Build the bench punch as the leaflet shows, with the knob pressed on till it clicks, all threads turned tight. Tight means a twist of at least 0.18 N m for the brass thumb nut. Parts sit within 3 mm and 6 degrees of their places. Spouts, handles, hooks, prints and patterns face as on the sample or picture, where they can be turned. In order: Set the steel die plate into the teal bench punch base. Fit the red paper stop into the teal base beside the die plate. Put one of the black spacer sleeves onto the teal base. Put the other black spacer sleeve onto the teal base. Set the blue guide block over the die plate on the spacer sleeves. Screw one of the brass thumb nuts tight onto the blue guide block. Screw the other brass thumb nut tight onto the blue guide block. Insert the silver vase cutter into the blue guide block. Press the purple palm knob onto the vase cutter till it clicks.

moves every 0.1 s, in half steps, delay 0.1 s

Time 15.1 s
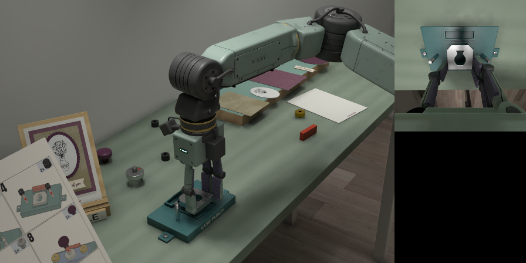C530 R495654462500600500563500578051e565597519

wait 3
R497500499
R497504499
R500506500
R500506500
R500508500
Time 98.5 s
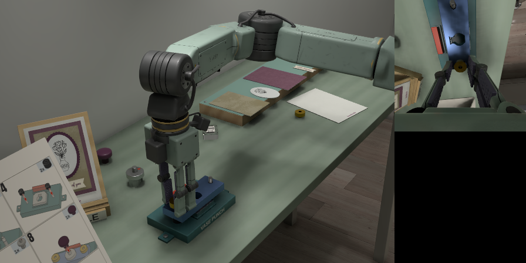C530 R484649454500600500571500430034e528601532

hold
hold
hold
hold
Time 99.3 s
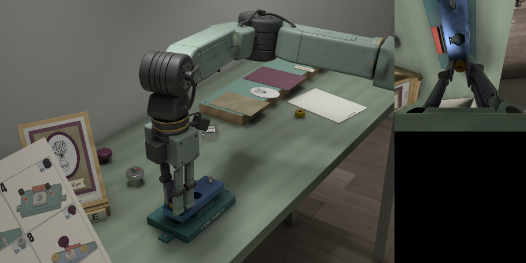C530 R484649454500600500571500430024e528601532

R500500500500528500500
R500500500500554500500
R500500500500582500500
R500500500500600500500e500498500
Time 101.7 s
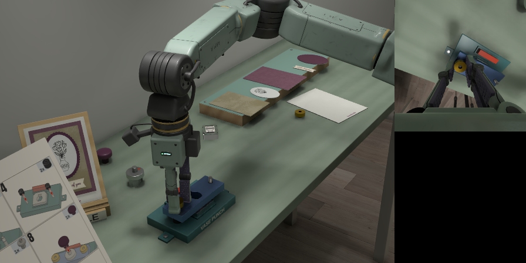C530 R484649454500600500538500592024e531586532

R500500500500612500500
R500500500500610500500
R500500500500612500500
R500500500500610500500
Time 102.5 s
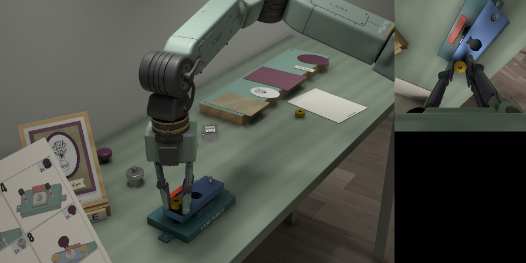C530 R484649454500600500599500486024e533578530

hold
R500500500500500500500
hold
hold
R500500500500500500510
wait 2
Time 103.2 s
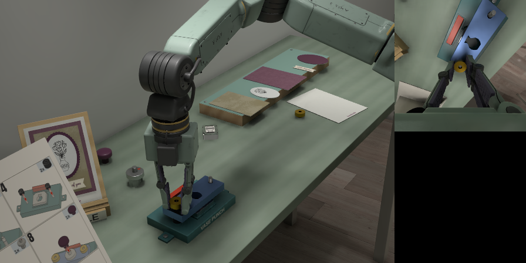C530 R484649454500600500599500484024e533578530

hold
R500500500500496500500
R500500500500474500500
R500500500500446500500
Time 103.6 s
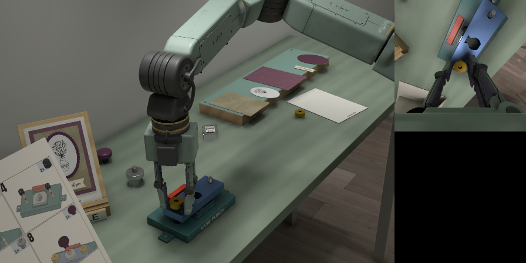C530 R484649454500600500599500485034e533578530

R500502500500418500500
R500500500500398500500
R500500500500390500500
R500500500500390500500
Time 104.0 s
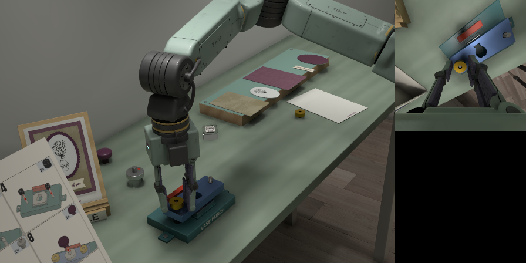C530 R484649454500600500593500537034e532581531

R500502500502388499500
R500500500500388500500
R500500500500388500500
R500500500500386500500
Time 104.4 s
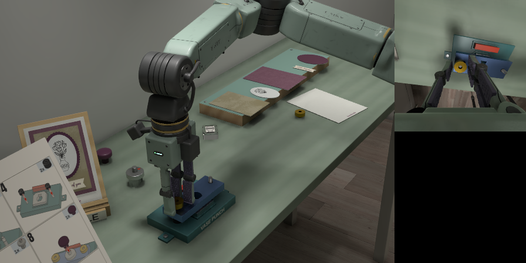C530 R484649454500600500530500596034e531587532

R500500500500388500500e494526502
R500500500500390500500
R500500500500388500500
R500500500500388500500
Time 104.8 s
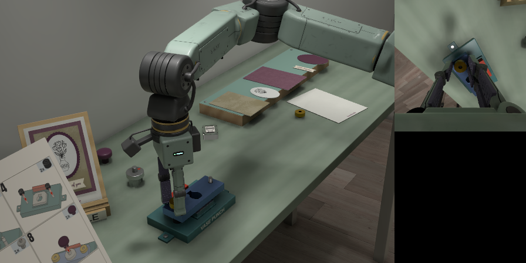C530 R484649455500600500453500588034e530591532

R500500500500386500500
R500500500500388500500
R500502500502390499500
R500500500502390499500
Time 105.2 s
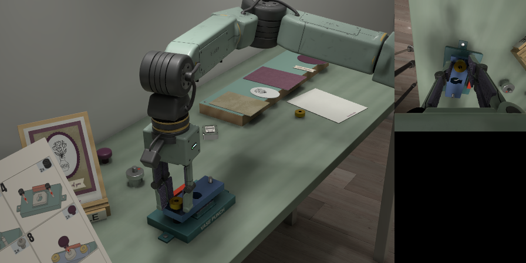C530 R484649454500600500403500526034e529595532

R500500500500390500500
R500500500499386498500
R500500500499390498500
R500500500500388500500
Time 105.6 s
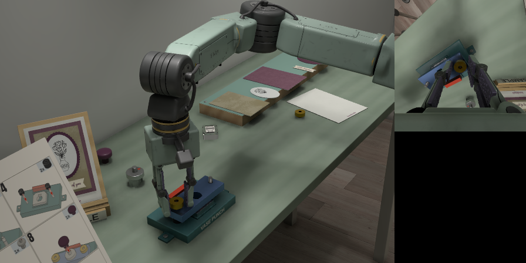C530 R484649454500600500414500450034e529597532

R500500500500388500500
R500500500500388500500
R500500500500390500500
R500500500500388500500
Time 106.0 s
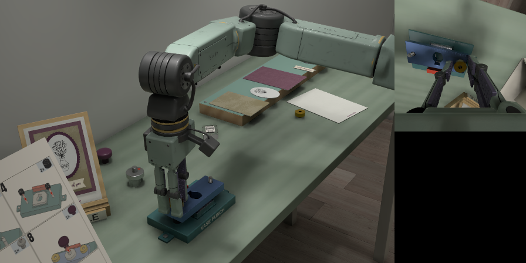C530 R484649454500600500466500406034e528599532

R500500500500388500500e497518500
R500500500500392500500
R500502500500406500500
R500500500500426500500
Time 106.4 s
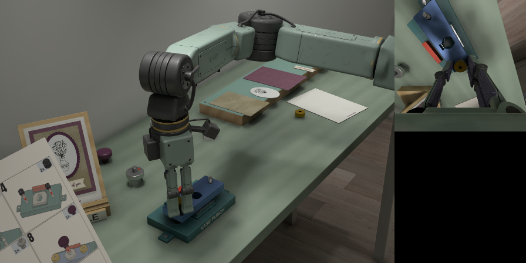C530 R484649455500600500543500409034e528602532

R500500500500456500500
hold
hold
R500500500500502500480
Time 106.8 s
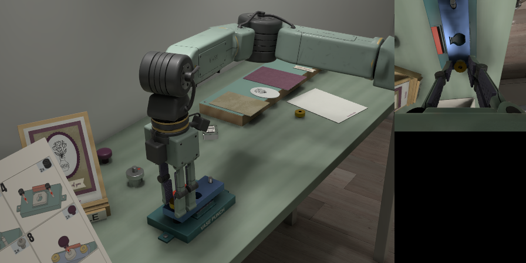C530 R484649455500600500571500430034e528602532

hold
hold
hold
hold
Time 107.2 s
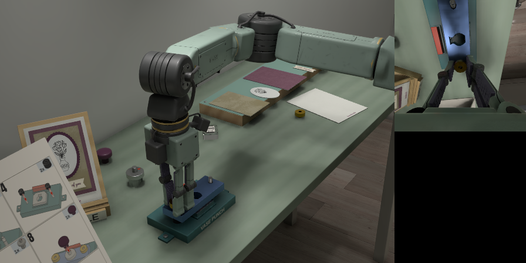C530 R484649455500600500571500430025e528602532

hold
hold
hold
R502500499500504500500
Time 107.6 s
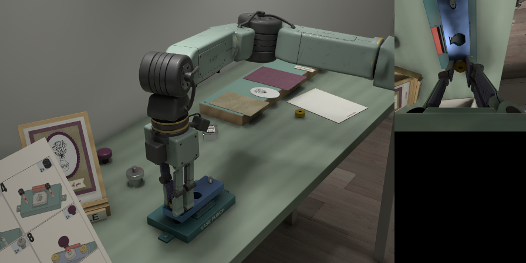C530 R484649455500600500571500429024e528602532

R502500499500526500500
R502500499500552500500
R502500499500580500500
R502500499500600500500
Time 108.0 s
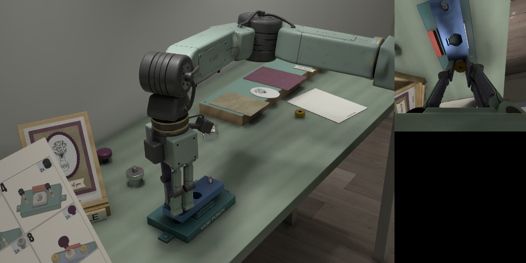C530 R484650455500600500551500414024e528601532

R500500500500610500500
R500500500500612500500
R499500498500612500500
R499500498500614500500e499492496
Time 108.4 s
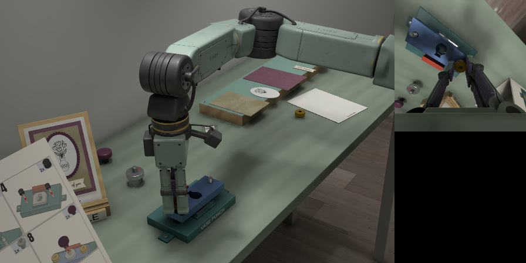C530 R484650455500600500486500401024e528599533

R499500498500612500500
R499500498500612500500
R499500498500612500500
R499500498500612500500
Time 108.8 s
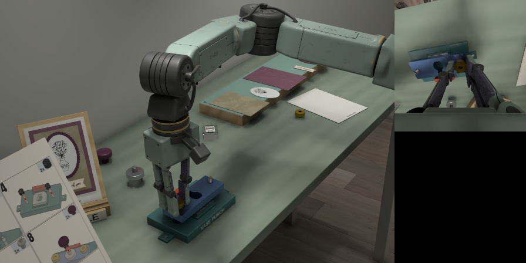C530 R484650455500600500419500441024e529597533

R499500498500612500500e500488497
R499500498500612500500
R499500498500612500500
R499500498500612500500
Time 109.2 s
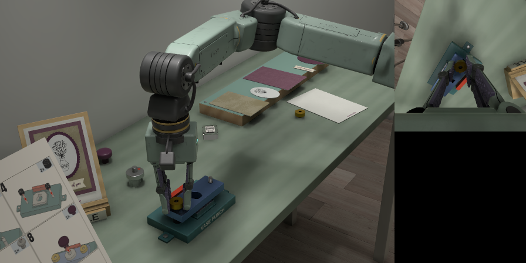C530 R484650454500600500404500527024e529594533

R500500500500612500500
R500500500500610500500e500490497
R500500500500612500500
R500500500500614500500
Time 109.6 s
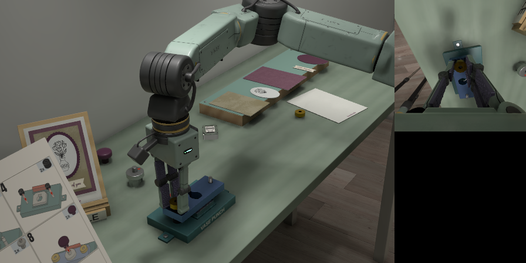C530 R484650454500600500443500582024e530592532

R500500500500614500500
R500500500500612500500
R500500500500612500500
R500500500500610500500
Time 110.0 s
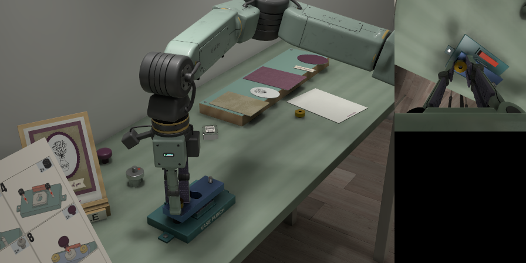C530 R484650454500600500519500598024e530588532

R500500500500596500500
R500500500500572500500
R500500500500544500500
hold
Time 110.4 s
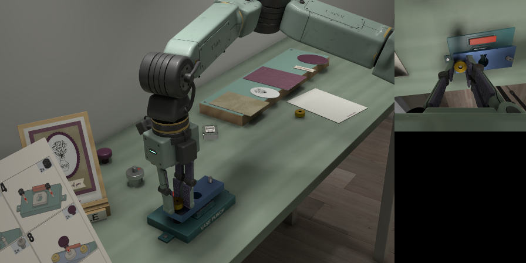C530 R484650454500600500579500562023e531584531

hold
hold
R500500500500524500500
R500500500500550500500
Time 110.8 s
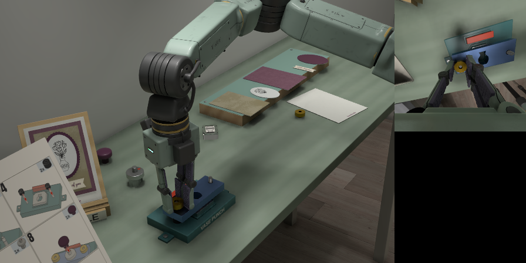C530 R484650454500600500581500559023e531583531

R500500500500576500500
R500500500500588500500
R500500500500582500500e504486495
R500500500500566500500
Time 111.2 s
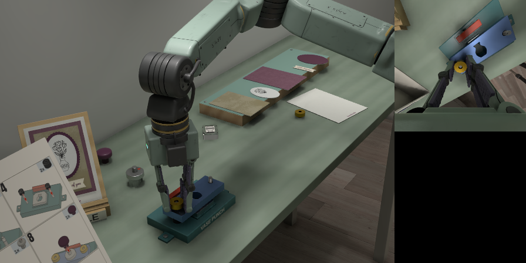C530 R484650454500600500600500508023e532580530

R500500500500538500500
R502500499500516500500
hold
hold
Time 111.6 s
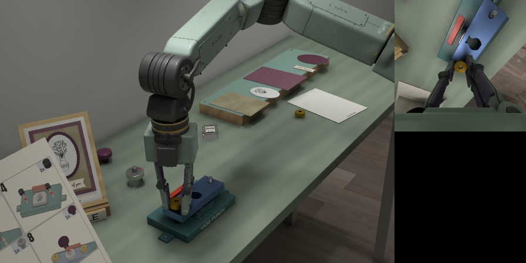C530 R484650454500600500599500485023e533579530

R500500500500498500510
hold
hold
hold
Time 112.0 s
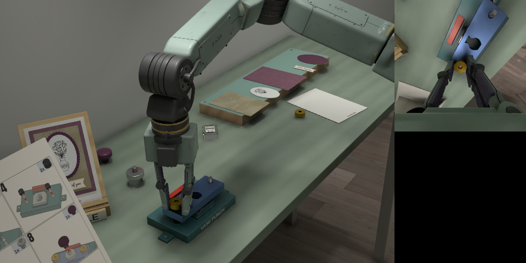C530 R484650454500600500599500485032e533579530

R500500500500496500500
R500500500500474500500
R500500500500446500500
R500500500500418500500
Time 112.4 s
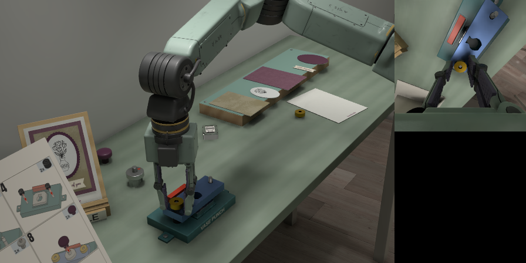C530 R484650454500600500600500497034e532580530

R500500500500400500500
R500500500500390500500
R500500500500388500500
R500500500500390500500
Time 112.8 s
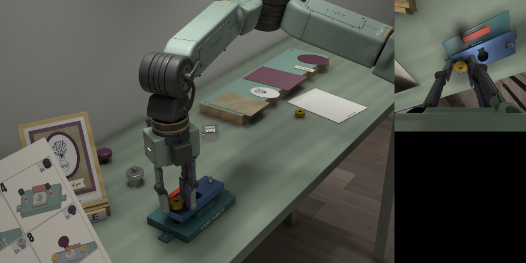C530 R484650454500600500578500563034e531585531

R500500500500388500500
R500500500500386500500
R500500500500388500500
R500500500500390500500
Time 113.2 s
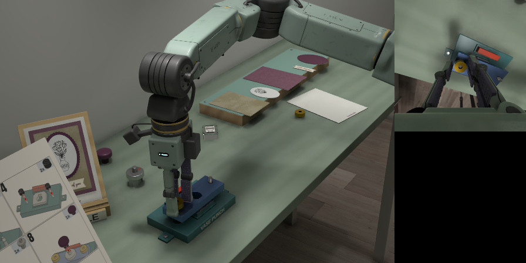C530 R484650454500600500509500600034e530589532

R500502500500390500500
R500500500500390500500
R502500499500386500500
R500500500500386500500
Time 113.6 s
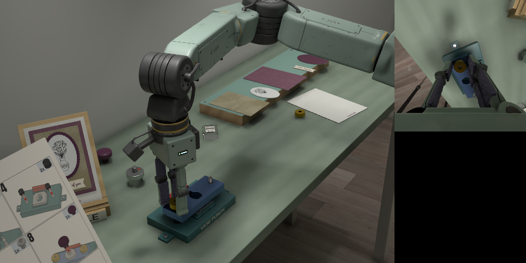C530 R484650454500600500444500583034e530591532

R500500500500388500500
R500500500500386500500e494522499
R500500500500390500500
R500500500500390500500
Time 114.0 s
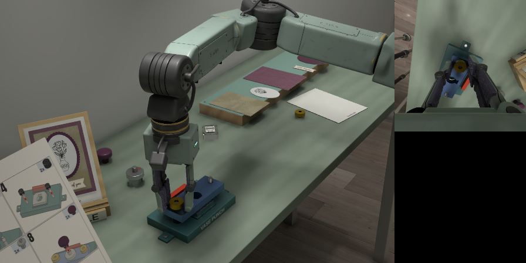C530 R484650454500600500400500506034e529596533

R500502500500388500500
R500500500500388500500
R500500500500390500500
R500500500500388500500
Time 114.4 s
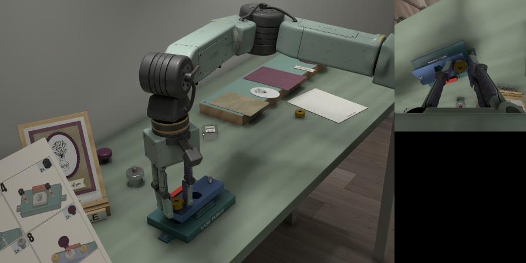C530 R484650454500600500425500434034e528598533

R500500500500386500500
R500500500500386500500
R500500500500390500500
R500500500500388500500
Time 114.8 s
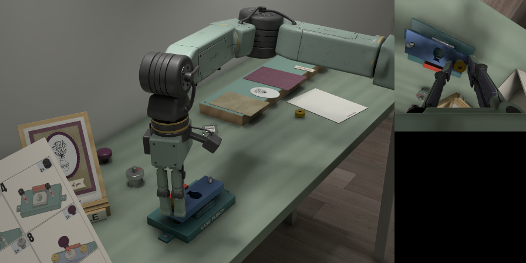C530 R484650454500600500496500400034e528600532

R500500500500390500500
R500500500500406500500e497510495
R500500500500426500500
R500500500500458500500
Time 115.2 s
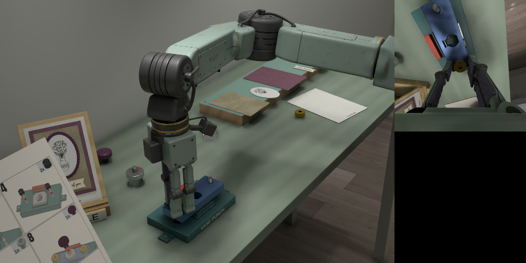C530 R484650454500600500562500422034e528602532

R500500500500484500500
hold
R500500500500500500480
hold
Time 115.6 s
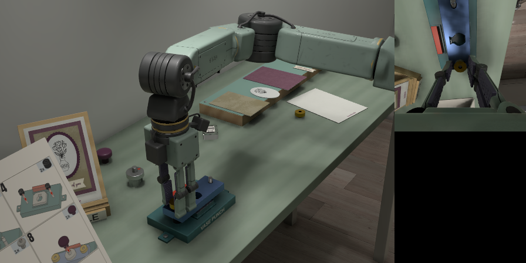C530 R484650454500600500572500430034e528602532

hold
hold
hold
hold
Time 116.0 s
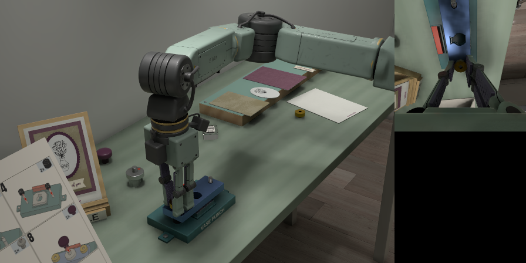C530 R484650455500600500572500430024e528602532

R502500499500504500500
R502500499500526500500
R502500499500554500500
R502500499500582500500
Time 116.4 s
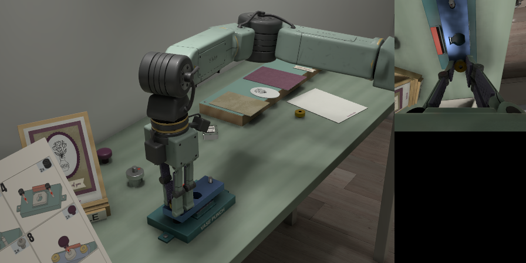C530 R484650455500600500567500425024e528602532

R502500499500602500500
R502500499500610500500e500498500
R502500499500614500500
R502500499500616500500
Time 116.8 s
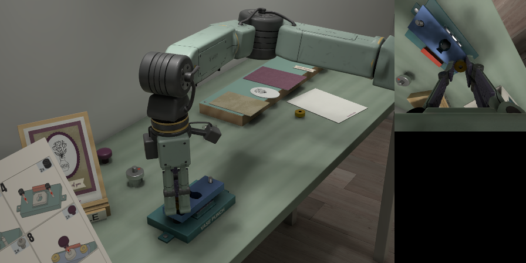C530 R484650455500600500508500400024e528600533

R500500497500614500500
R500500497500612500500
R500500497500614500500
R499500498502614499500
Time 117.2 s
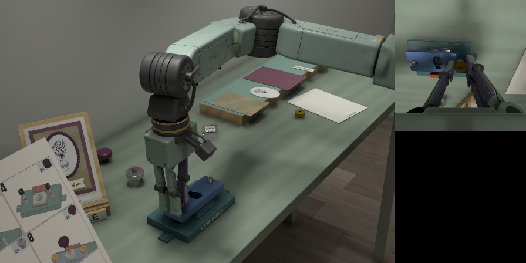C530 R484650455500600500426500433024e529598533

R499500498502612499500
R499500498500614500500
R499500498500616500500
R499500498500614500500e500492497
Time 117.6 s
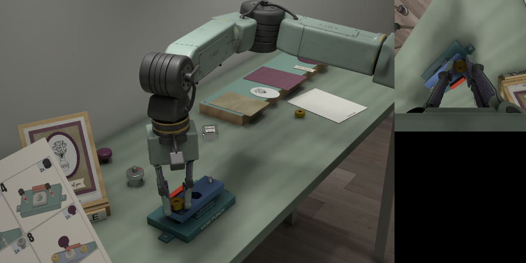C530 R484650455500600500400500505024e529595533

R499500498501614502500
R497500500501612502500
R497500500501614502500
R497500500501612502500
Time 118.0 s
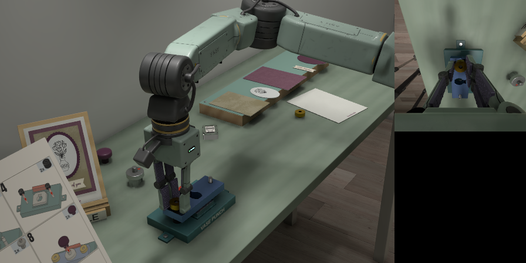C530 R484650454500600500434500575024e529592532

R498500501501614502500
R498500501501612502500
R498500501501610502500
R498500501501612502500
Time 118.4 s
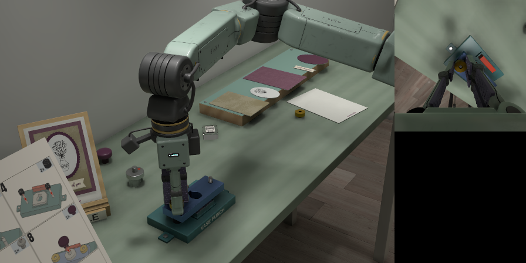C530 R484650454500600500509500600024e530588532

R500500500501610502500e503484498
R500500500503594500500
R500500500502574499500
R501500502500544500500
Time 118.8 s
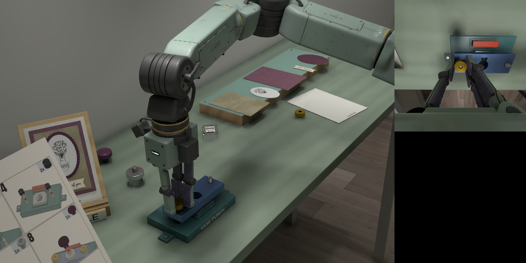C530 R484650454500600500567500574024e531586532

hold
hold
hold
R501500502500524500500
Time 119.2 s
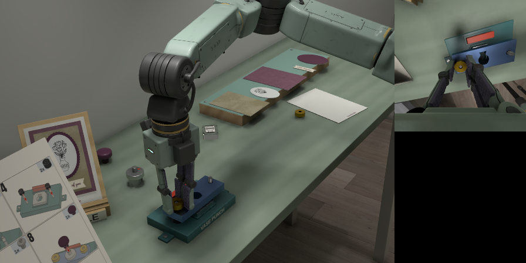C530 R484650454500600500580500560024e531585531

R501500502502550499500
R501500502502576499500
R501500502500588500500
R502500499500586500500
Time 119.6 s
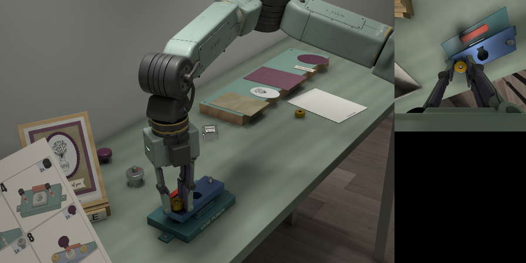C530 R484650454500600500594500534024e531583531

R500500497500570500500
R500500497500540500500
hold
hold
